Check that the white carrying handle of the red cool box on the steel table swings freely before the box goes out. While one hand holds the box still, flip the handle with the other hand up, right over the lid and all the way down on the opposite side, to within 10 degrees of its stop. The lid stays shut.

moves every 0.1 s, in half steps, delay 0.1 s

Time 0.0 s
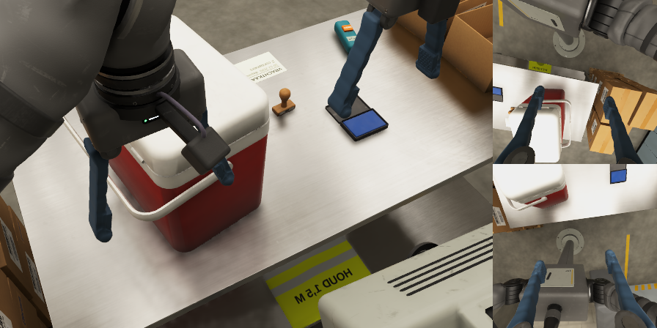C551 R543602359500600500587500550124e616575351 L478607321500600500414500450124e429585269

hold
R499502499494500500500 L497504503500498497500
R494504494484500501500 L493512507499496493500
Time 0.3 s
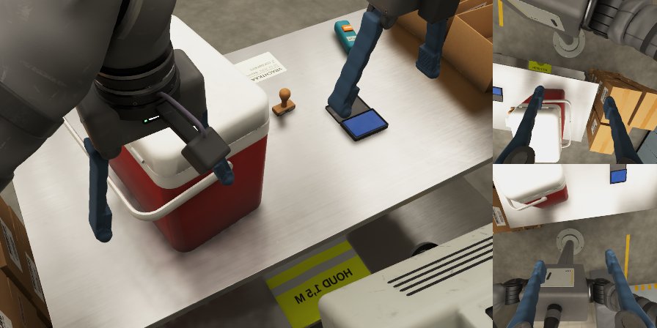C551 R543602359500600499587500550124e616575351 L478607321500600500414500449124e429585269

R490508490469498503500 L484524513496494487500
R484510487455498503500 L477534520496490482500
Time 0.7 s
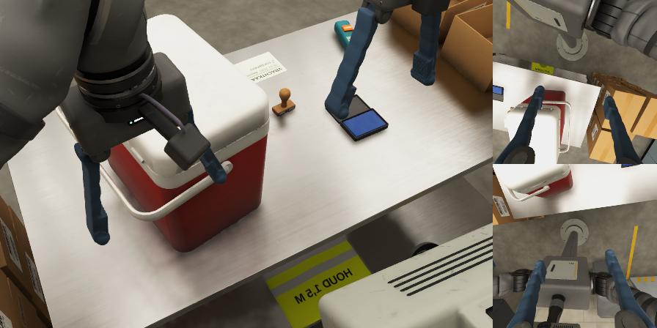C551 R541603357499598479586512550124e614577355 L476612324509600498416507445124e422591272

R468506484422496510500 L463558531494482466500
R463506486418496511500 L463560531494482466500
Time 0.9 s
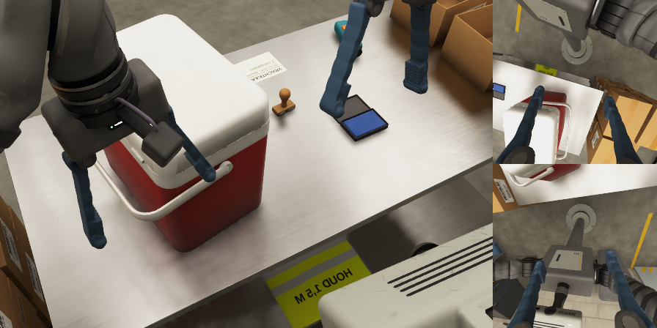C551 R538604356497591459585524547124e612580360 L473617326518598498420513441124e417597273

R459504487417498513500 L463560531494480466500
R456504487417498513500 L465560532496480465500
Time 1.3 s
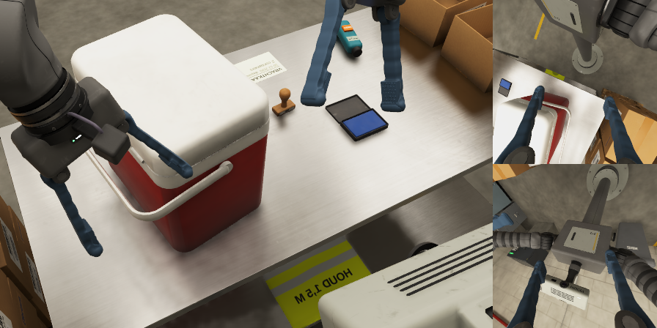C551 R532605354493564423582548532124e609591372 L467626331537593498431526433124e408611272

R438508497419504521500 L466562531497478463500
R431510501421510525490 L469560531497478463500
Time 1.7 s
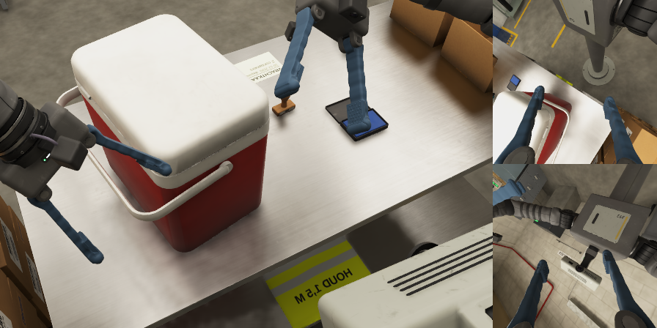C551 R520606353483519403574567500109e607604383 L461637337557582503448539424124e402625267

R417526507438528534500 L472560531496476465500
R415534508446536534493 L473560530497474466500
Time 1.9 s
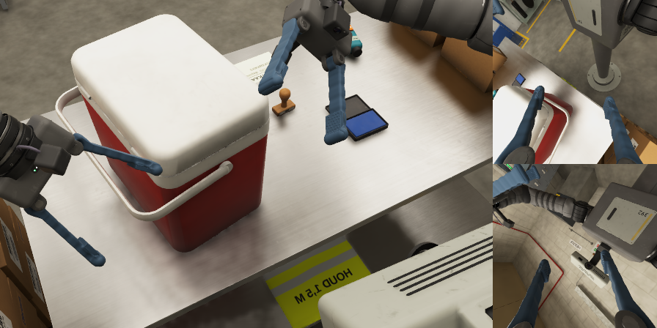C551 R515608353478504403569571487107e607611387 L460641339563578505455542421124e401630265

R415540508455542534500 L473562530499474465500
R418544508462546532493 L473562530499474465500
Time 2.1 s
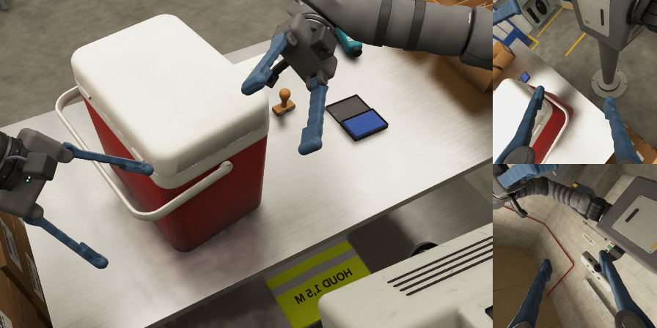C551 R508610354468488406560574470100e608616389 L457645341569571509464545418124e399635261

R419550507469550528500e520548517 L474562528499474465500
R422554510476554527493e520544514 L476560530497472466500
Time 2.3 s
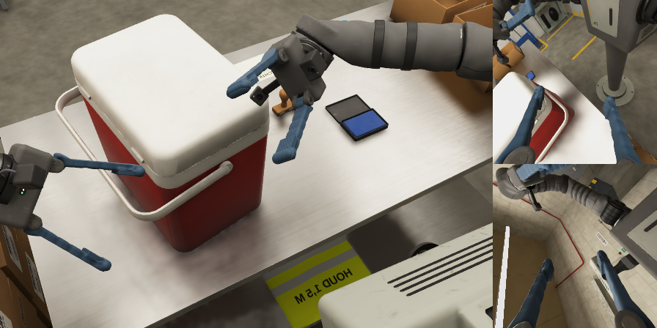C551 R500615355456474414547575453088e609621391 L455652344577562515477548415124e399640258

R426556508483556523500 L477560528497472466500
R431560507490558518493 L477560528497470466500
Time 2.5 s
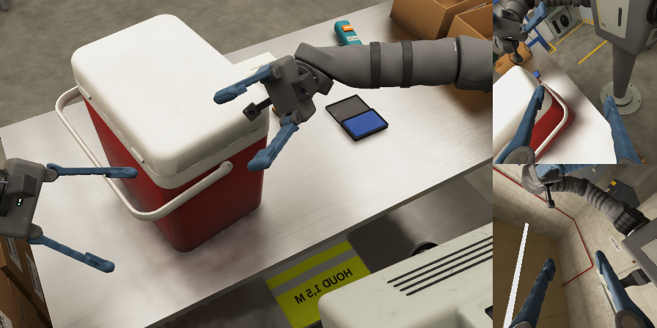C551 R495618355448467421537575445086e610624392 L454655346580557519486549414124e399644254

R434564507494558514500 L477560528497470466500
R438566506499558510494 L479560527497470466500
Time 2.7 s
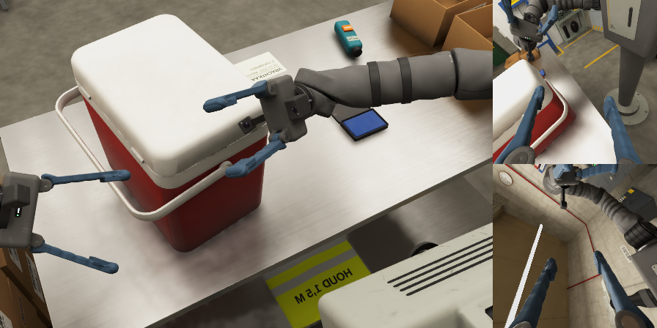C551 R490623356438463431524575438079e611628393 L452660348583550525497549413124e399647250

R441570506503556508500 L480560528496468467500
R443570506507556504493e503552511 L482562530496468467500
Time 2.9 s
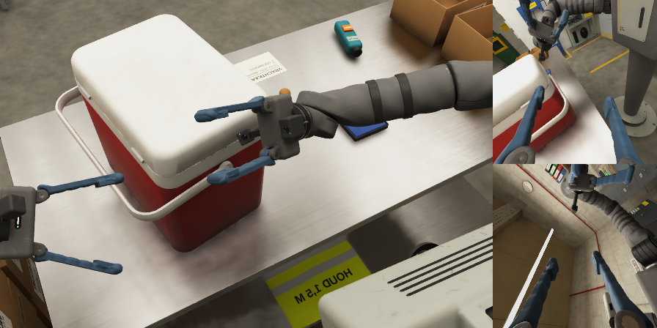C551 R485628357429461442512575435073e612632394 L450665350585542532509548413124e399649247

R446572506510554501500e500554511 L484560530496468467500
R452574506514554497493e497556508 L484560530494468469500
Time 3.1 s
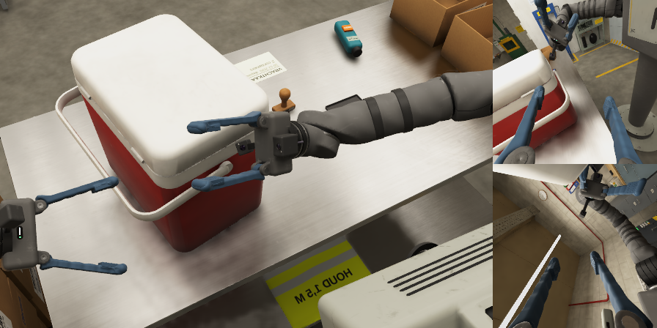C551 R481634357421461452501576435066e612637395 L449669353586535538520546413124e400651244

R455578506517554494500e494560508 L486560528494466469500
R458580506521552493497e487558507 L487560530493466470500
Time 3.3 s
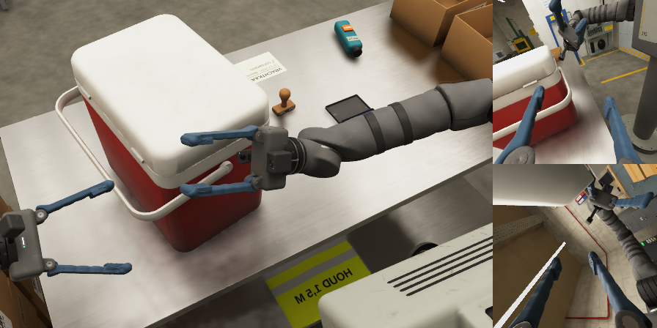C551 R477639358415463463492579439059e611642396 L448674355585528545532542415124e400653242

R459584504524552490500e477544506 L490560530492466472500
R460586506527552487500e463524506 L491562531490466473500
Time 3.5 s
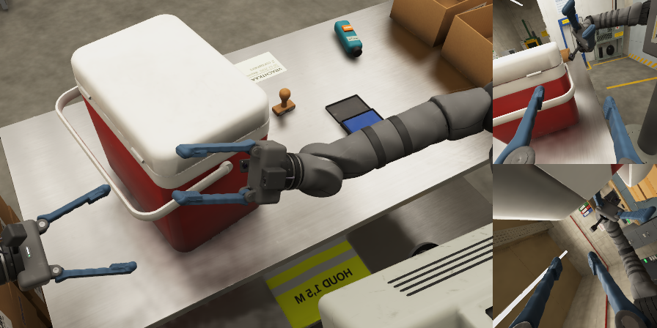C551 R473646358410466473486582445056e610646397 L447679357582522552543537418124e400654241

R463588506528554483500e449502503 L496562533489466475500
R466592508530556479500e436486501 L500562534487466476500
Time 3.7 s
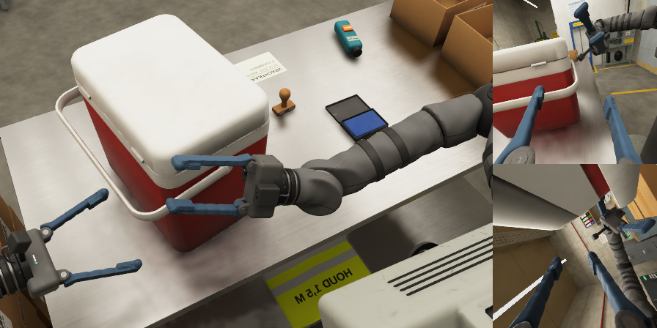C551 R470652358406471484481586453056e607647397 L447684360579518559553531421124e401655240

R470594510534556475500e424476497 L507562535486468477500
R475594511537556469500 L508560537484468479500
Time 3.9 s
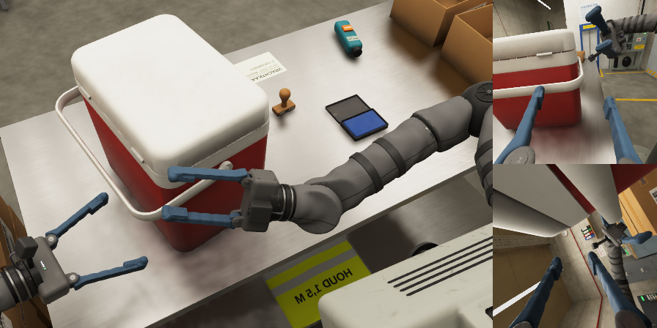C551 R468659359403477496480591463056e601646397 L447688363574515565561525425124e401655240

R480590514540556466500 L513560538482470479500
R483586514541554462500 L514558540482470482500
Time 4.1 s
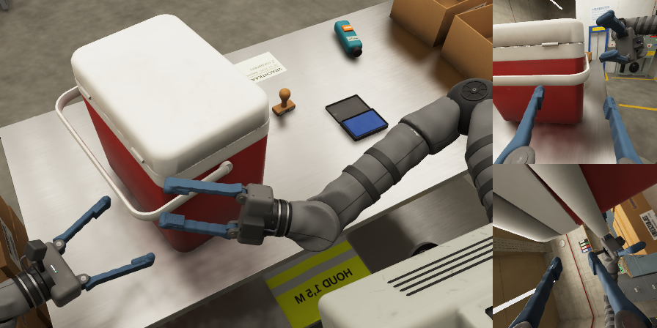C551 R466666360402484509483595475056e594644396 L448693366569514571568518429124e400656241

R489580511541548462500 L517556537480474483500
R494570508538542462500 L517552534482476484500
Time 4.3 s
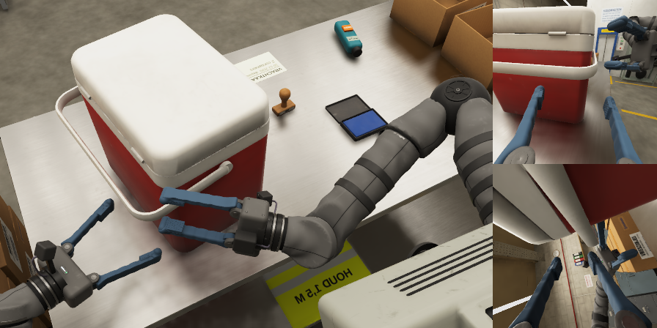C551 R465673361402493521490599488056e587643395 L449698369565514575574511434124e400657243

R501558504534534466500 L514544525483480489500
R503544503526526472500 L513536518486484491500
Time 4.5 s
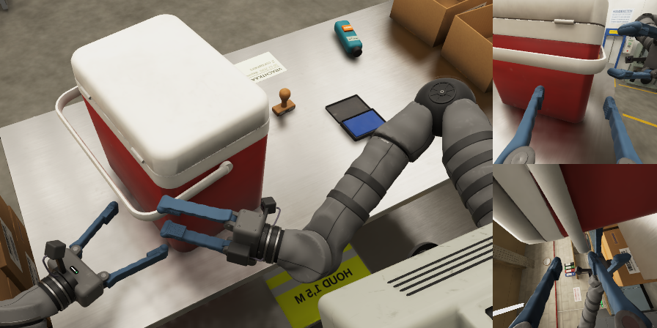C551 R464678361405499530499600499056e581643394 L450701372561515578578504438124e399658245

R503530500517518480500 L508524511490490496500
hold
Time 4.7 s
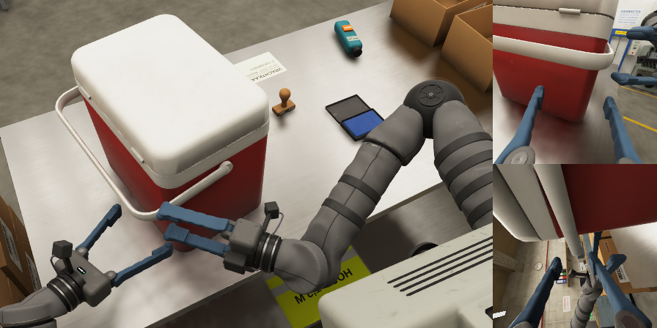C551 R465681361407504536506600505056e577643393 L451704373558516579580501441124e399658246

hold
hold
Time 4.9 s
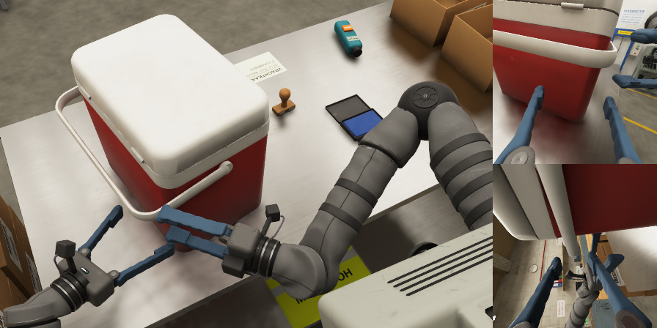C551 R465682361407505537508600506056e576643393 L451704373558517580581500441124e399658246

L500502500
hold
hold
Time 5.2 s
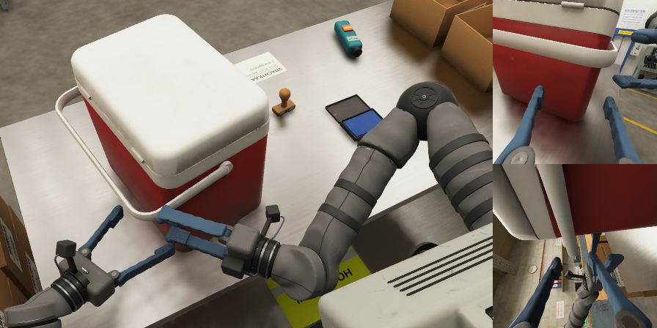C551 R465682361407505538508600506056e576643393 L451704373558517580581500441124e399659246

R490500504 L506502508
R473500510 L513506521e496498527
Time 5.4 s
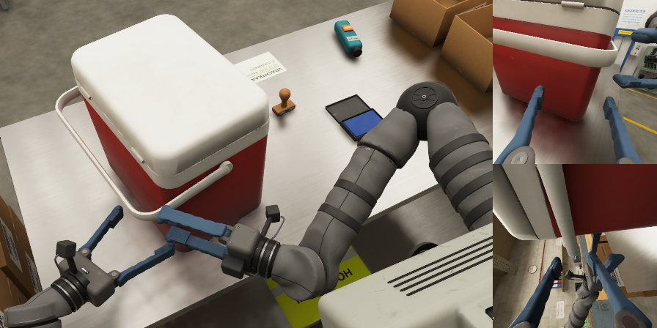C551 R465682361407505538508600506056e576643393 L452705373558517580581500441124e399659247

R453502518 L521512538
R438502522 L527516552
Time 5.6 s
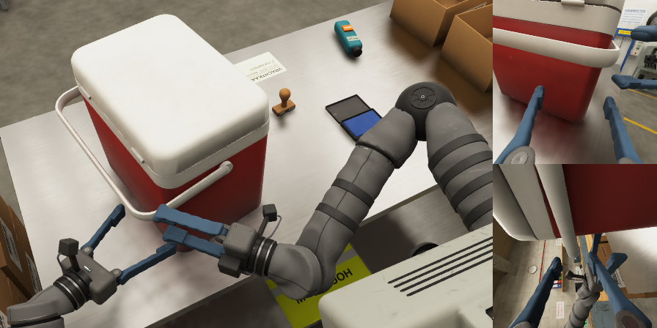C551 R462682362408505538508600506056e574643392 L453705376558517580581500441124e399659250

R433504527 L531518557
R438504525 L528520554
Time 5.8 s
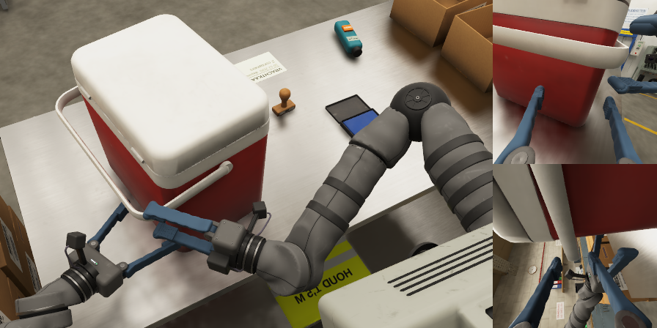C551 R456682364408505538508600506056e571642391 L455707380558517580581500441124e398660255

R448504521 L524516547
R460502517501498499484 L518512535
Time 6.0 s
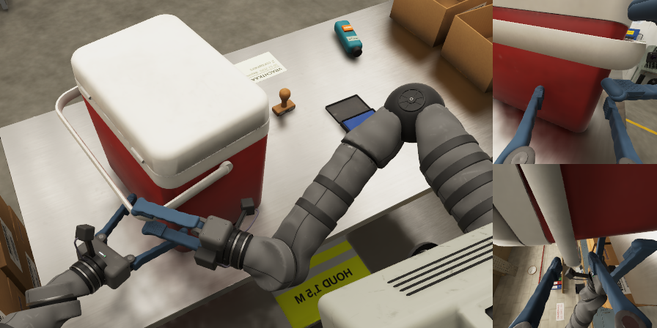C551 R451682366408505538508600506056e569642390 L457708384558517580581500441124e398661260

R469502511 L513508527
R480500508 L508506517
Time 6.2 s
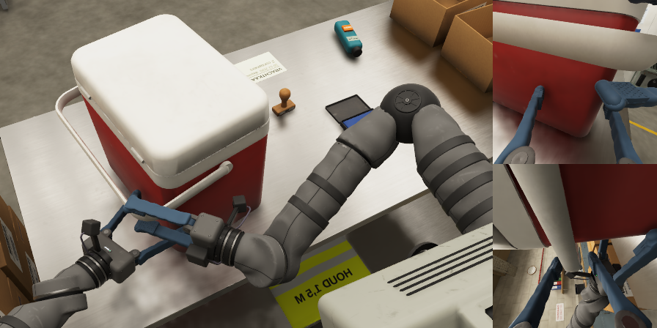C551 R449683367407505537508599506052e567641389 L459709387558517580581500441124e398663262

R489500506 L506504511
R494500503
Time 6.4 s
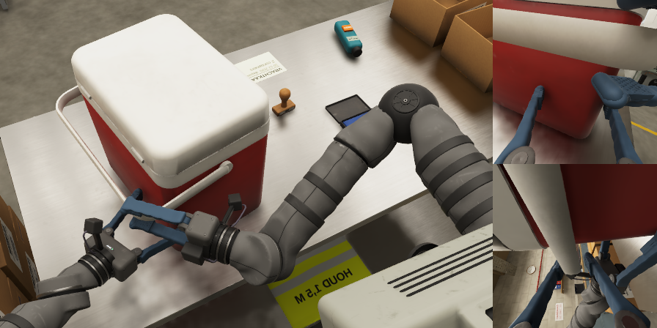C551 R447683368407505537508599507040e566641389 L459709387558517580581500442124e398663263

L504502507
R499500501500500500482
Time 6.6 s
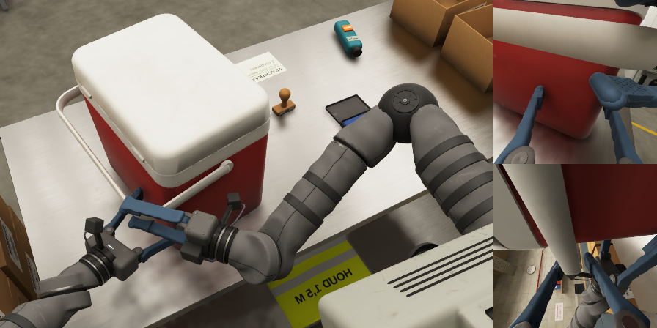C551 R447683368407505537508599507040e566641389 L459709387557517580581500442124e398663263

hold
hold
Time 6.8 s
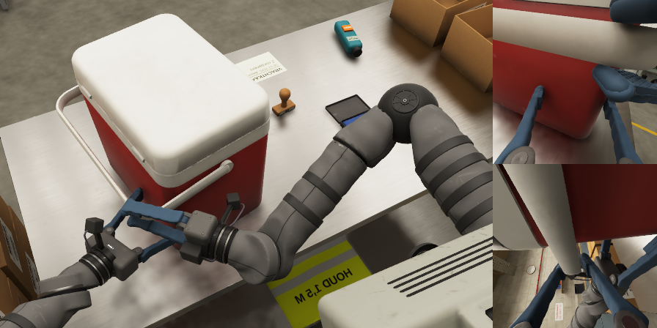C551 R447682368407505537508599507024e566641389 L459709387557517580581500442124e398663263

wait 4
R500502503
hold
hold
R500492503494500506500
R499478501491500511500
R499456501484500521500
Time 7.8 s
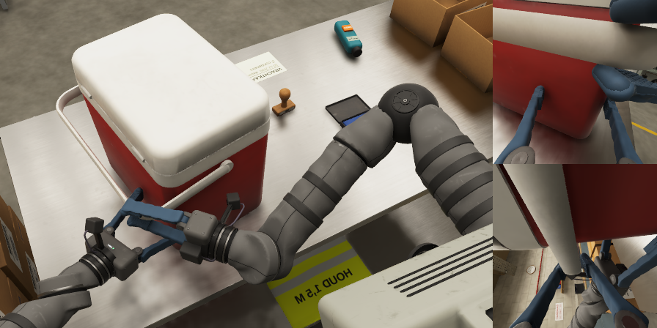C551 R447682368407504537507600506024e567642389 L459709387557517580581500442124e398663263

R500436500476500530500
R504414504469500540500
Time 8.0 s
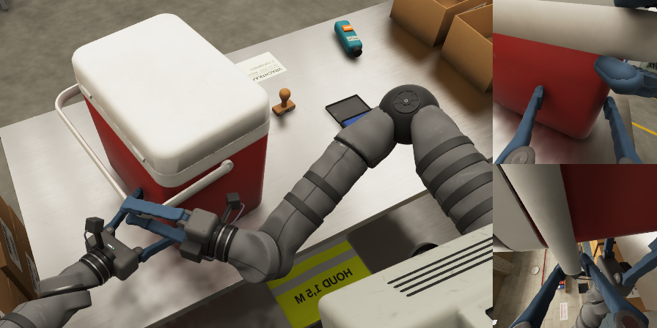C551 R447677368407500537499600499024e568643390 L459709388557517580581500442124e398663263

R513398510463500548500e528544514
R523390517459500555500e534550514
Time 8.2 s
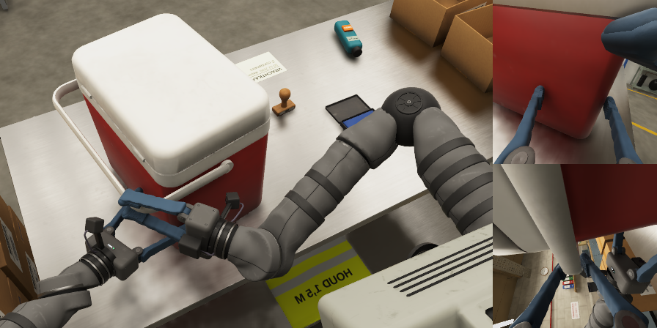C551 R447672368407494537491599492024e570647391 L459709388557517580581500442124e398663263

R531386526457502556500e537556514
R541390533456500558500e538562513
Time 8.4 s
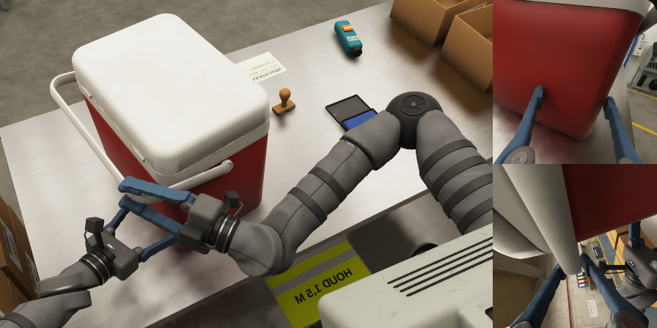C551 R449663369409485538476595481024e573650392 L459709388557517580581500442124e398663263

R549394538456502558500
R558400544457500559500 L503502506
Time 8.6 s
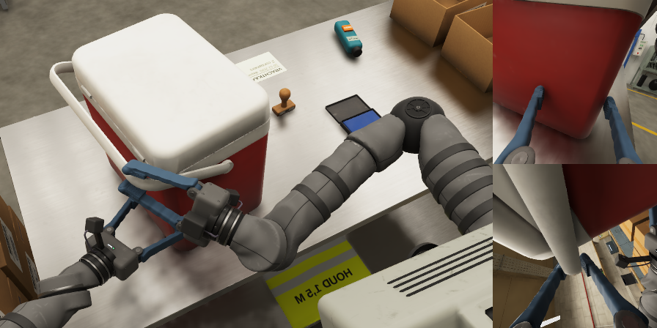C551 R452654372412476541462587469024e576655393 L459709388557517580581500442124e398663263

R565408551457502559500
R573418557457502559500
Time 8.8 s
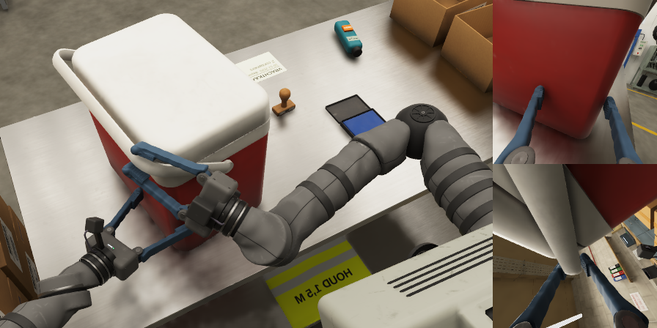C551 R456646375416468544450576459024e580661394 L459709388557517580581500442124e398663263

R578426561456502558500
R585438565456502558500
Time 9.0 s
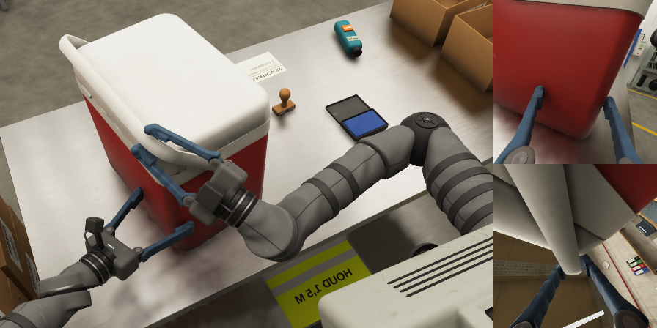C551 R462639379422461549438562451024e583667394 L459709388557517580581500442124e398663263

R588448568456500558500e537574492
R593460571456502558500e535576487
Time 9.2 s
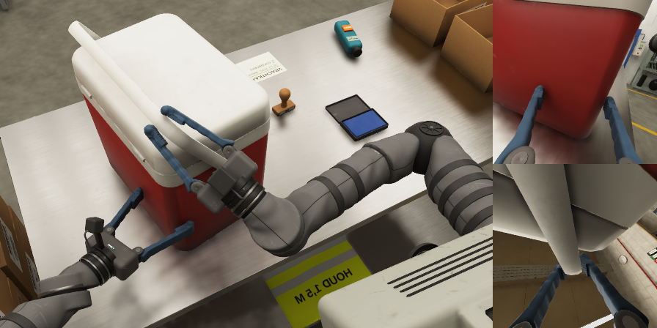C551 R468634384428456554430545444024e586672394 L459709388557517580581500442124e398663263

R595470572456502558500e534578483
R597484575456502558500e533582479
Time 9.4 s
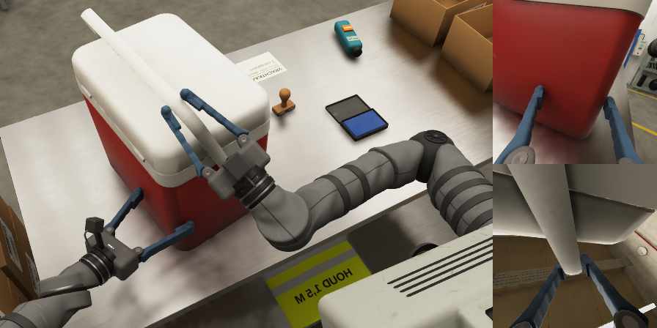C551 R475631390436452560425526440024e589678393 L459709388557517580581500442124e398663263

R597494575456502558500e530584473
R597508575456502558500e528586469
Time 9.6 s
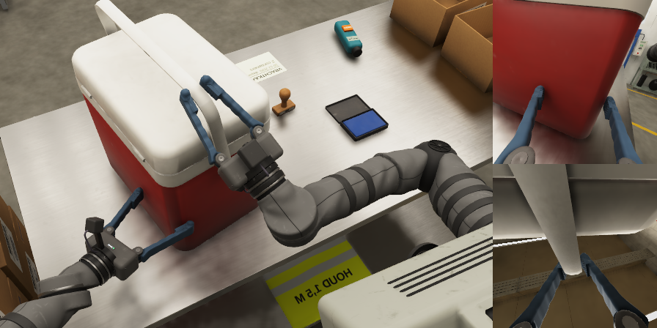C551 R483629396443451566422507438024e591684391 L459709388557517580581500442124e398663263

R596518574456502558500e524588465
R595532572456502558500e521588459
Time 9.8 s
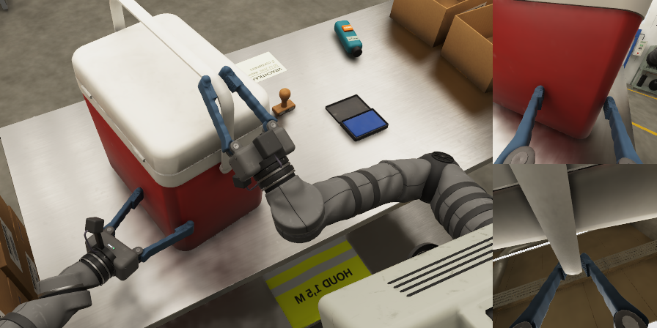C551 R490630402451451572422487438024e594691389 L459709388557517580581500442124e398663263

R590542571456502558500e518588453
R588554568456502558500e516586451
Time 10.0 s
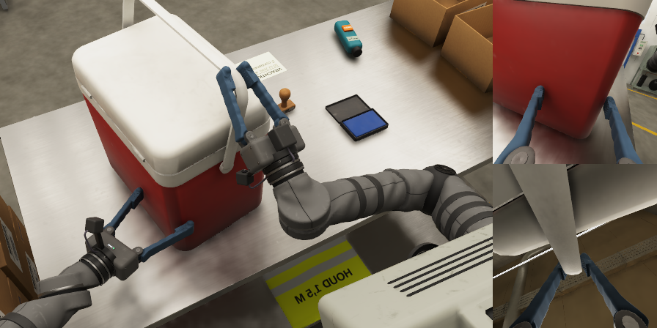C551 R498632408459453578426467441024e596698385 L459709388557517580581500442124e398663263

R583564564456502558500
R578574561455502556500 L504502507
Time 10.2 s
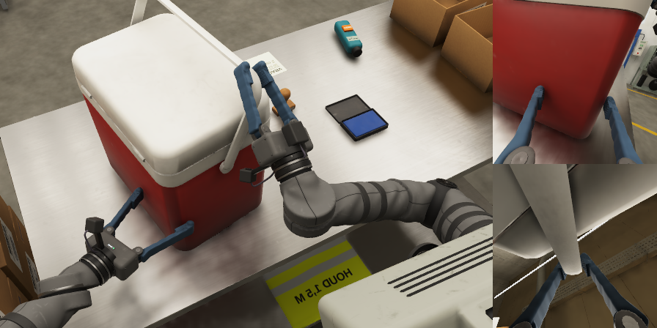C551 R505636413466457583433449446024e597705381 L459709388557517580581500442124e398663263

R572584555455502556500
R565592551455502556500
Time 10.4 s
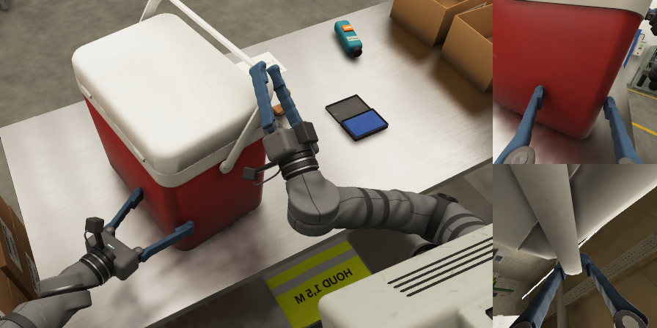C551 R511642418472463588442433454024e598711376 L459709388557517580581500442124e398663263

R558600544455502556500
R548606537455502556500e492572424
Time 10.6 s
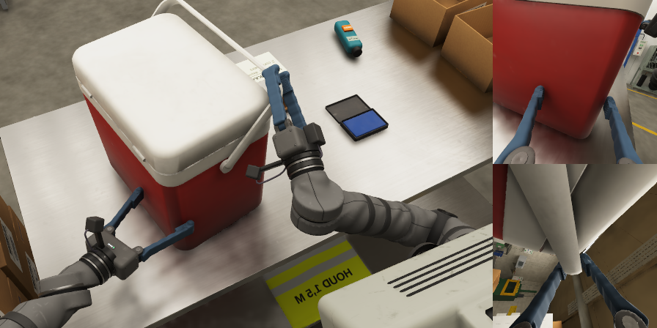C551 R516649422478470593453420463024e598718370 L459709388557517580581500442124e398663263

R541610530455502556500
R531608523457500554500
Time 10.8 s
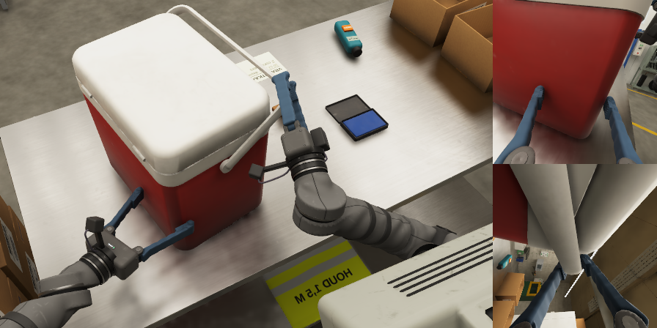C551 R520657425482479596467410473024e598723364 L459709388557517580581500442124e398663263

R521604516462500549500
R513592510466500542500
